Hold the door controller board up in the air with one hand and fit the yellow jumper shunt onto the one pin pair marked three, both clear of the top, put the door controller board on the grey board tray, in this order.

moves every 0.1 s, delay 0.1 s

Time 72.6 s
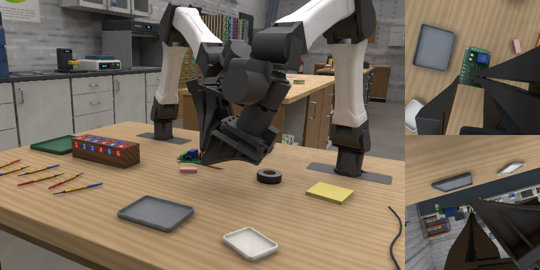C514 R498550406462548421589496454000 L503553409463591518547502588049

R494573534 L474455506
hold
R493573535 L475455507501505521500
hold
hold
R496541522517497504500 L478462505501504517500
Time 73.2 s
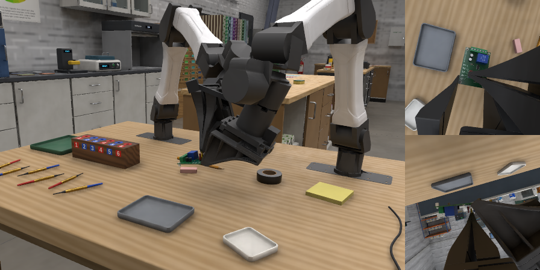C514 R498551406461548421589496454000 L503553409462591518547503588049

R498513511507498501500 L482470503500503514500
R499498505502499500500 L487478503500502510500
R499487502499499500500 L492485502500501506500
R499484501 L494490502501501504500
R498483501500498499500 L496493502501500502500
R495486505501499496500 L497493502
R491488509501500492500
R487485509497501485500
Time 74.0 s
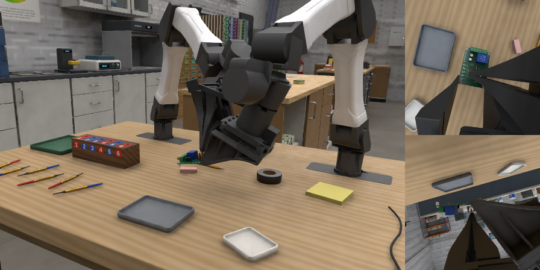C514 R497549406462549421589495454000 L503553409463591518547502588049

R481481508492502477500
R477482511488503470500
R477484511484502464500
R481486509480502461500
R486487508478500460500
